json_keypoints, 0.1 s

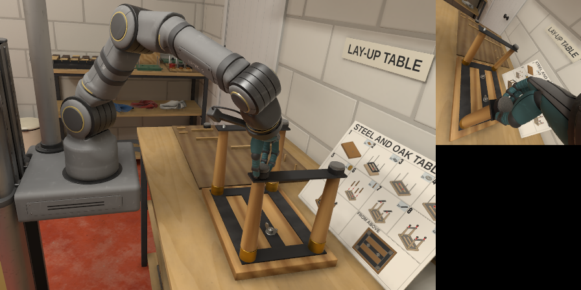R 403 -291 261, 0 0 -100, 77 64 0, 28, tips 13 20 104, 20 60 105, 5 60 105. Base. Camera 119 -835 571, 30 87 -40, 95 -29 9
{"arm": {"points": [403.3, -290.8, 381.3, 384.9, -306.2, 261.3, 421.6, -275.8, 261.3], "thumb": [13.2, 19.6, 104.3], "index": [20.0, 60.0, 105.2], "middle": [4.6, 59.8, 105.0]}, "base": [0.0, 0.0, 0.000]}

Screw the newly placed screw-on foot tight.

{"arm": {"points": [404.1, -290.8, 380.9, 388.8, -297.1, 260.9, 419.1, -284.7, 260.9], "thumb": [14.2, 38.6, 99.3], "index": [19.0, 50.0, 103.2], "middle": [4.6, 50.8, 102.0]}}
